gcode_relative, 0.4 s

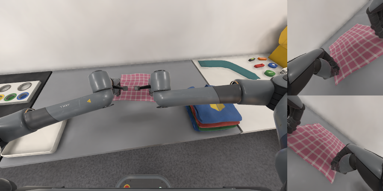R 546 -46 810, 1 -1 -100, 100 1 1, 0, tips 17 44 124, 24 55 126, 6 51 125, -13 52 121. L 548 145 809, 2 0 -100, -100 0 -2, 0, tips 16 -43 124, 24 -52 125, 6 -52 124, -13 -52 121. Base. Head 0 50. Camera 128 0 1295, 64 0 -77, 0 -100 0

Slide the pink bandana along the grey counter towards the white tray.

T1 G91 G1 X-2.8 Y0.0 Z0.2 A-0.2 B-1.3 C0.0 S5.0
T1 M100 (thumb) -0.2 -3.6 0.0
T1 M100 (index) 0.3 1.7 -0.5
T1 M100 (middle) 0.0 3.2 -0.6
T1 M100 (ring) -0.5 4.8 0.1
T2 G91 G1 X-2.0 Y0.0 Z-0.6 A0.0 B-1.4 C0.0 S9.0
T2 M100 (thumb) -0.2 4.8 0.1
T2 M100 (index) 0.9 -5.1 0.1
T2 M100 (middle) 0.0 -5.3 0.3
T2 M100 (ring) -0.6 -4.2 -0.1
